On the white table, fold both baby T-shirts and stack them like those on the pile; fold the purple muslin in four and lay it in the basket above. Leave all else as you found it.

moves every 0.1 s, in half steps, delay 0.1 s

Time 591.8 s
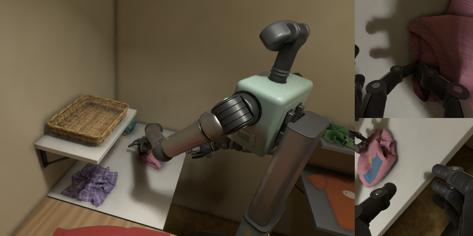C531 R554736539426563523563555554048t500466645i523533647m500532647r477532647e676675488 L476747538464591519580541456000t500509646i523422645m500496647r477422645e508660447

R496492530518478487500e501506557 L465500507508504509500
R497492527518478487500 L466498508506504510500
R498492529519478489500 L466498508506504510500
R498492529517478490500 L467498507506504510500
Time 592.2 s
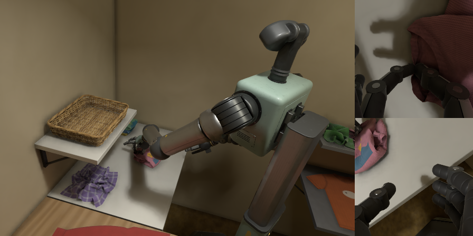C531 R553735545429567520558540571049t500466645i523533647m500533646r477533647e676676499 L468747541458588524575548455000t500509646i523422645m500496647r477422645e506658447

R495494528516478488500 L466498508506502510500
R495492528518476487500 L465500507507502512500
R495492528518476487500 L466500508509504511500
R496492530518478487500 L466498508508504509500
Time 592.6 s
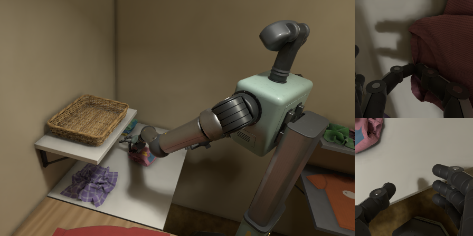C531 R552734551431571518548525584050t500466645i523533647m500533646r477533647e675676510 L460747543452583529570556456000t500509646i523422645m500496647r477422645e505657448

R496492530518478487500 L465498507506504510500
R498492529518478487500 L467498507506504510500
R497492527516478488500 L467500507506504510500
R496494525517478490500 L467498507508502509500
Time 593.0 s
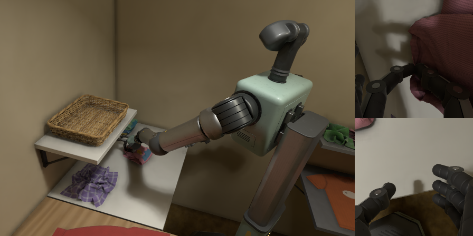C531 R551732558436575517535509593050t500466645i523533647m500533646r477533647e673675520 L452747545447578534565563457000t500509646i523422645m500496647r477422645e505655451

R498494517510486494500 L479498503
hold
hold
hold
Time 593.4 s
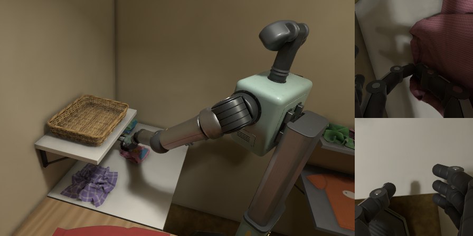C531 R550732562438577516525500597050t500466645i523533647m500533646r477533647e671675525 L447747546445574537562567458000t500509646i523422645m500496647r477422645e505655453

hold
hold
R498500497
hold
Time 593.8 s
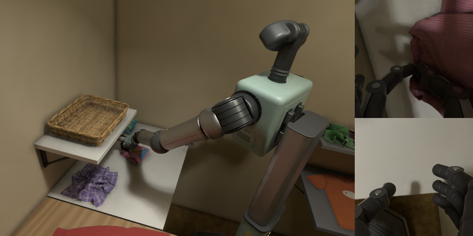C531 R550732562438577516525500597050t500466645i523533647m500533646r477533647e671675525 L447747546445574537562567458000t500509646i523422645m500496647r477422645e505655453

hold
R501498497
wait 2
L506480499499500498500e486490496
L512460500495498496500
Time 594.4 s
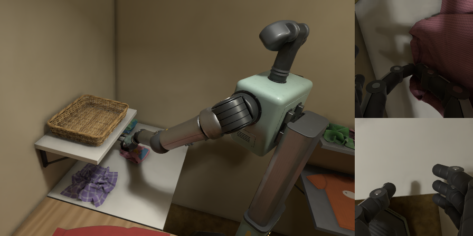C531 R550732561438577516525500597050t500466645i523533647m500533646r477533647e671675525 L447747546445574537562567458000t500509646i523422645m500496647r477422645e505655453

L512452500493496492500
L515454498495496491500
L519454496497498495500
L527458494498498497500
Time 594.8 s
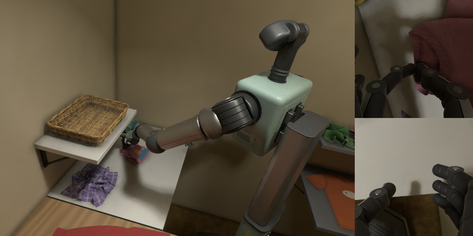C531 R550732561438577516525500597050t500466645i523533647m500533646r477533647e671675525 L450739546448578534566562458000t500509646i523422645m500496647r477422645e501652449

L528460493498498497500
L529460495
L527460494499498498500
L529460495498498497500
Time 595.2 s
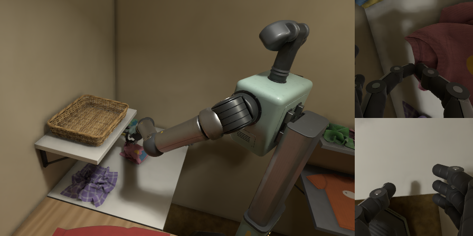C531 R550732561438577516525500597050t500466645i523533647m500533646r477533647e671675525 L456730545449580532568560457000t500509646i523422645m500496647r477422645e499653444

L536464491
L541468488496498498500e502506487
L544470484
L545470486498498497500
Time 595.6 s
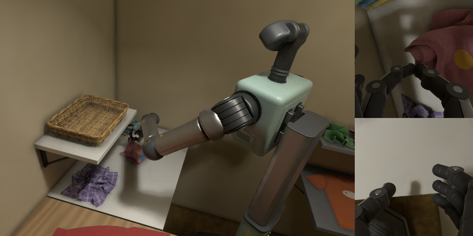C531 R550732561438577516525500597050t500466645i523533647m500533646r477533647e671675525 L463723544450581530569558457000t500509646i523422645m500496647r477422645e499654440

L547472485
L547470485499498498500
L547478482
L549488481
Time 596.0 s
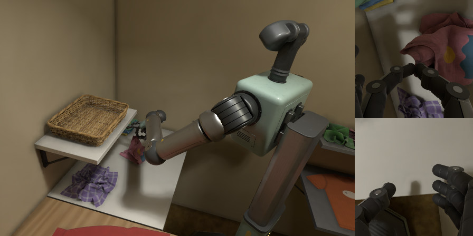C531 R550732561438577516525500597050t500466645i523533647m500533646r477533647e671675525 L473717540451582529571557458000t500509646i523422645m500496647r477422645e502658437

L550492478
L550490478500498500500
L551492477
L548492479500498500500
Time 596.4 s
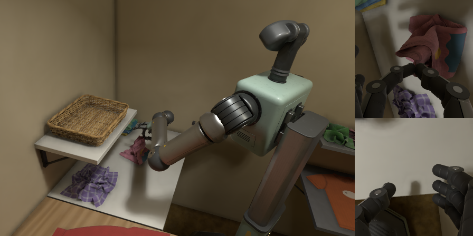C531 R550732561438577516525500597050t500466645i523533647m500533646r477533647e671675525 L483714536451583528571556458000t500509646i523422645m500496647r477422645e506662433

L529494486
hold
L502500499
L502500499
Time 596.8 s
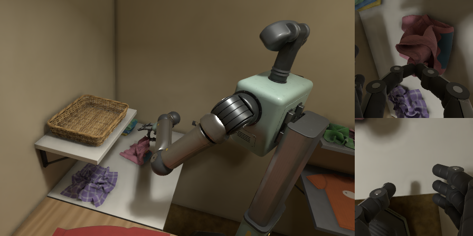C531 R550732561438577516525500597050t500466645i523533647m500533646r477533647e671675525 L490713533451582528572557459000t500509646i523422645m500496647r477422645e509664431

hold
hold
hold
hold
hold
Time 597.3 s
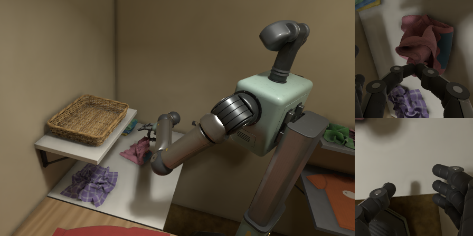C531 R550732561438577516525500597050t500466645i523533647m500533646r477533647e671675525 L490714534451583528572556459000t500509646i523422645m500496647r477422645e509665431

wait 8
L517506490
L534512483500498500500
L543514478501496502500
L541514479
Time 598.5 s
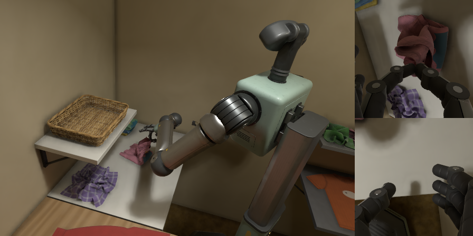C531 R550732561438577516525500597050t500466645i523533647m500533646r477533647e671675525 L493715532451583528572556459000t500509646i523422645m500496647r477422645e509665430

L539514480501498502500
L540514481501498502500
L540514481501498502500
L539516480501496502500
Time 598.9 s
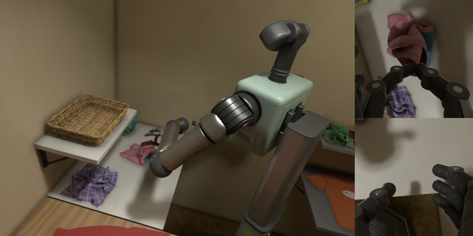C531 R550732561438577516525500597050t500466645i523533647m500533646r477533647e671675525 L502718528449582527572558461000t500509646i523422645m500496647r477422645e507664428

L537520481
L534524483
L532528484
L532528484
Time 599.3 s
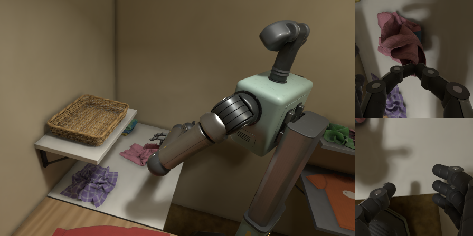C531 R550732561438577516525500597050t500466645i523533647m500533646r477533647e671675525 L510723524448581527572558463000t500509646i523422645m500496647r477422645e505662428

L532528484500498500500
L532528484
L532526484
L532526484
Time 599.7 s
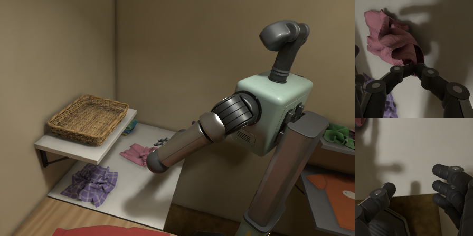C531 R550732561438577516525500597050t500466645i523533647m500533646r477533647e671675525 L517729521448581526572559463000t500509646i523422645m500496647r477422645e504661430

L530528485500498500500
L527528487
L525526488
L525526488
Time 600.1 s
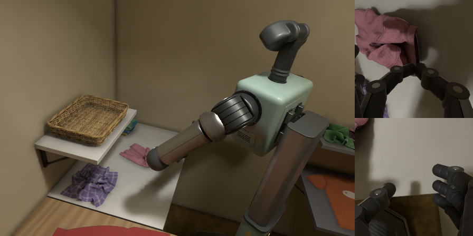C531 R550732561438577516525500597050t500466645i523533647m500533646r477533647e671675525 L523735518447581526573559464000t500509646i523422645m500496647r477422645e504661434

L525526488
L525528488
L525528488
L523524487
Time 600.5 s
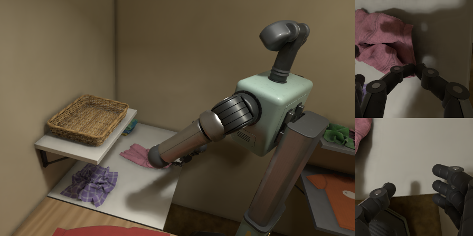C531 R550732561438577516525500597050t500466645i523533647m500533646r477533647e671675525 L528742515447581526573559464000t500509646i523422645m500496647r477422645e505661437

L516514491
hold
hold
hold
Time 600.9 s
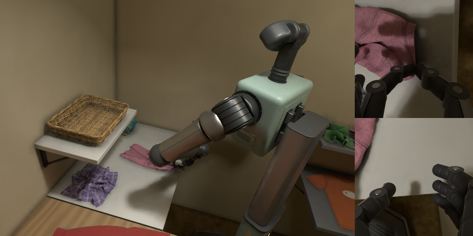C531 R550732561438577516525500597050t500466645i523533647m500533646r477533647e670675525 L531745514448581526573558464000t500509646i523422645m500496647r477422645e506661439

hold
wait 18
L503506498
L505512497t500476485i500495498m500534476r500495498e504498514
L507510496t500492494i500485492m500512491r500486492
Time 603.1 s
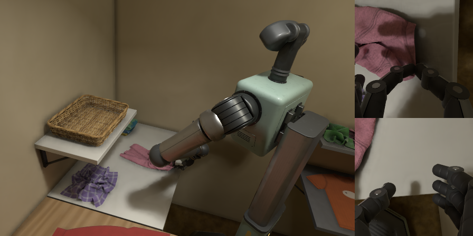C531 R550732561438577516525500597050t500466645i523533647m500533646r477533647e670675525 L531746514448581526573558464000t500509646i523422645m500496647r477422645e506661439

L507502496t500506498i500482489m500492499r500480488
Lt500509499i500483488m500487500r500485491
L503498498t500511500i500487490m500486501r500488490
Lt500507501i500492494m500491501r500493494
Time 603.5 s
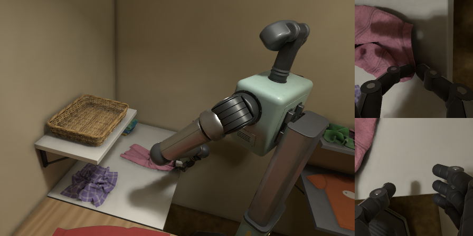C531 R550732561438577516525500597050t500466645i523533647m500533646r477533647e670675525 L533747513448581526573558464004t500513644i523405635m500490646r477404635e507661441

Lt500503500m500497500
hold
Lm500501500
L502496496t500502500m500498500
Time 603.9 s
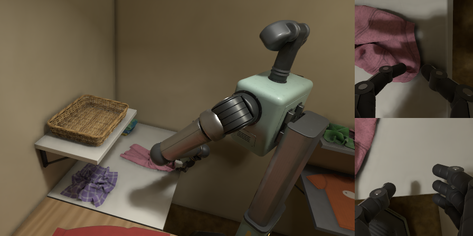C531 R550732561438577516525500597050t500466645i523533647m500533646r477533647e670675525 L533747513448581526573558464019t500519645i523397629m500482646r477397629e507661441

L512486493t500506500m500494500
L522472490t500507500m500493500
L514458492
L497448495
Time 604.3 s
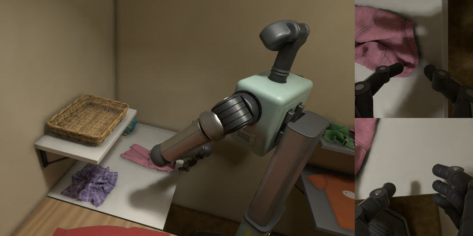C531 R550732561438577516525500597050t500466645i523533647m500533646r477533647e670675525 L536743512448581526573558464029t500524645i523397629m500477646r477397629e507662439

L489444497
L489446497
L493466500
hold
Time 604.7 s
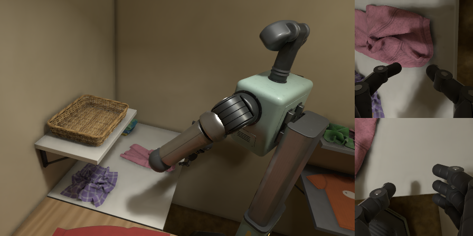C531 R550732561438577516525500597050t500466645i523533647m500533646r477533647e670675525 L533732512448581526573558464033t500526645i523397629m500475646r477397629e506662433

hold
hold
hold
L498500504502504499500
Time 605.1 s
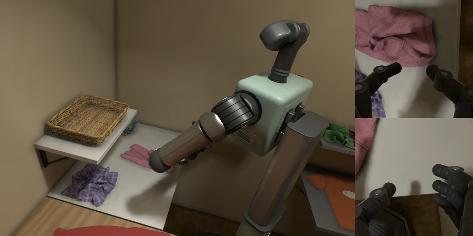C531 R550732561438577516525500597050t500466645i523533647m500533646r477533647e670675525 L533732512448581526573558464033t500526645i523397629m500475646r477397629e507663433

L493504516503508498500
L486508529504510495500
L482512541505514493500
L477512548504518491500e477476525
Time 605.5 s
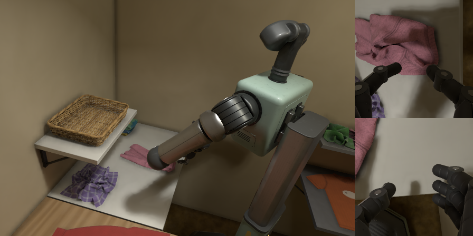C531 R550732561438577516525500597050t500466645i523533647m500533646r477533647e670675525 L531733517451582531572557461033t500526645i523397629m500475646r477397629e505661434

L472514548502520487500e473468529
L468512549500522484500e469462530
L462510543498522480500e466456529
L457506534494520478500e466452529
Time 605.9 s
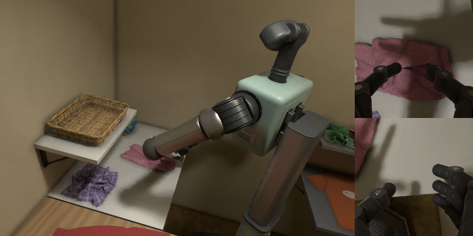C531 R550732561438577516525500597050t500466645i523533647m500533646r477533647e670675525 L525736529465585538570551450033t500526645i523397629m500475646r477397629e499654440

L452500525490516478500e466448529
L451492515487514477500e469444530
L450484506483510475500e470442529
L452478498483504475500e474444527
